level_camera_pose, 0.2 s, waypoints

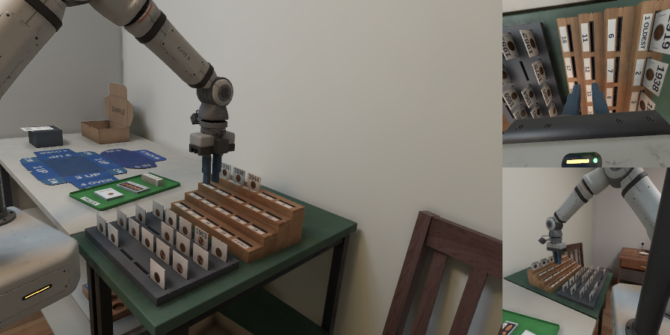R -83 290 860, 0 100 -1, 73 0 69, 18. Base. Camera 1238, 2 28 96, 100 -8 0
R479573465500600499573500569018 B500500500

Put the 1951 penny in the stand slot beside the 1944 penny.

R463577460500600499572501569018
